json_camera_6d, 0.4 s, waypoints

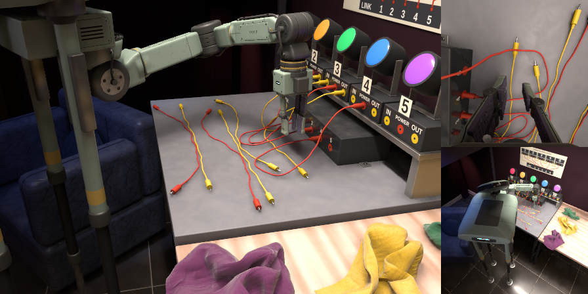R 184 -53 1039, 4 92 39, -92 19 -34, 26. Base. Camera 516, 0 -90 -44
{"arm": {"position": [0.184, -0.053, 1.039], "rotation": [0.391, 0.342, -0.855, -0.920, 0.190, -0.344], "gripper": 0.026}, "base": [0.000, 0.000, 0.000]}

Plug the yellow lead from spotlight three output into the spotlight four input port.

{"arm": {"position": [0.195, -0.001, 1.045], "rotation": [0.291, 0.353, -0.889, -0.956, 0.132, -0.261], "gripper": 0.026}, "base": [0.000, 0.000, 0.000]}
